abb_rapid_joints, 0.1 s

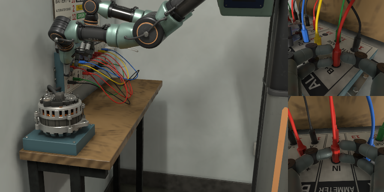R joints 44 -8 60 -6 -95 -86, 662 -171 191, 15 0 -99, 0 100 0, 10, tips 0 -15 129, 12 13 132, -12 12 130. L joints 43 -10 49 35 -78 -84, 663 -21 193, 16 -68 -71, 0 72 -69, 10, tips 0 15 129, 12 -13 131, -12 -12 131. Torso joints 819. Base. Camera 111 1234 501, 20 -93 -30, -98 -21 1
T_ROB_R: MoveAbsJ [43.6,-7.6,60.1,-6.4,-95.3,-86.4], vmax, fine, tool0;
T_ROB_R: g_MoveTo 9.9;
T_ROB_R: Set_thumb [0.0,-14.5,129.2];
T_ROB_R: Set_index [11.5,13.1,131.5];
T_ROB_R: Set_middle [-11.5,12.0,130.1];
T_ROB_L: MoveAbsJ [43.1,-10.3,49.0,34.9,-78.0,-83.6], vmax, fine, tool0;
T_ROB_L: g_MoveTo 10.1;
T_ROB_L: Set_thumb [0.0,14.8,129.0];
T_ROB_L: Set_index [11.5,-12.9,130.7];
T_ROB_L: Set_middle [-11.5,-12.0,130.5];
Set_torso [818.6];
Set_base [0.0,0.0,0.0];

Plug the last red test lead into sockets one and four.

T_ROB_R: MoveAbsJ [43.6,-7.6,60.0,-6.4,-95.3,-86.4], vmax, fine, tool0;
T_ROB_R: g_MoveTo 16.5;
T_ROB_R: Set_thumb [0.0,-18.5,129.2];
T_ROB_R: Set_index [11.5,16.0,130.5];
T_ROB_R: Set_middle [-11.5,16.0,130.1];
T_ROB_L: MoveAbsJ [43.1,-10.4,48.9,34.9,-78.0,-83.6], vmax, fine, tool0;
T_ROB_L: g_MoveTo 15.9;
T_ROB_L: Set_thumb [0.0,17.0,129.0];
T_ROB_L: Set_index [11.5,-15.0,130.0];
T_ROB_L: Set_middle [-11.5,-16.0,130.5];
Set_base [0.1,0.0,0.0];
